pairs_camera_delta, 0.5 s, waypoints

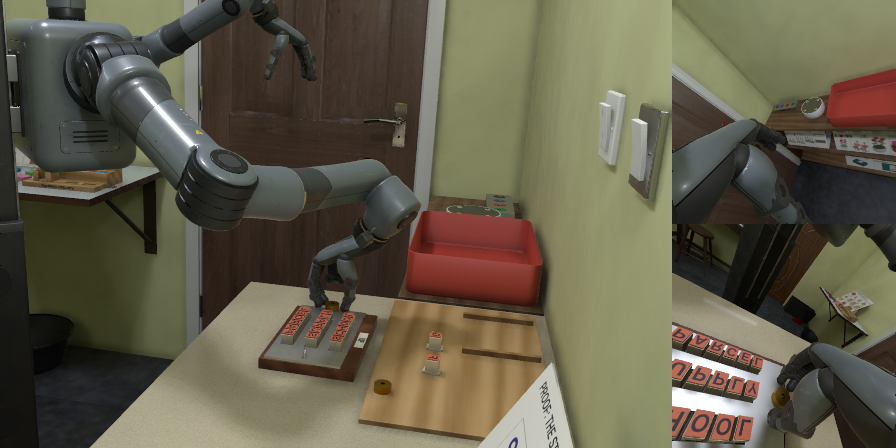R -6 140 1257, -4 97 26, -84 -17 52, 34, tips 17 21 123, 26 72 125, 6 72 125, -13 41 66. L -109 -356 1650, -5 96 26, -83 10 -54, 96, tips 17 13 122, 29 -106 123, 6 -107 125, -18 -107 121. Camera 506, 5 -96 -26

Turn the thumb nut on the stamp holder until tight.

R: position x=-1 y=+2 z=+1 rotation rx=-0.5 ry=+1.4 rz=+0.6 grip=-13 thumb thumb_x=+0 thumb_y=+6 thumb_z=+0 index index_x=-1 index_y=-7 index_z=+0 middle middle_x=+0 middle_y=-9 middle_z=-1 ring ring_x=+0 ring_y=+0 ring_z=+0 | L: position x=+0 y=+0 z=-1
